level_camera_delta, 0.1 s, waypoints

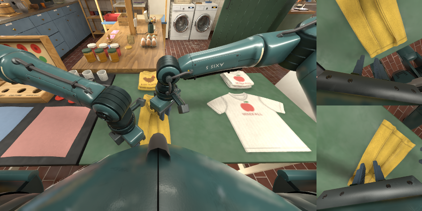R 27 364 254, 0 100 0, -70 1 -71, 24. L -92 379 147, 2 100 0, 74 -2 -67, 28. Base. Head 0 50. Camera 457, 0 77 64, 100 0 0

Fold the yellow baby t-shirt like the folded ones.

R507504473499479501504 L498505500501525502500 B500500500 E502498
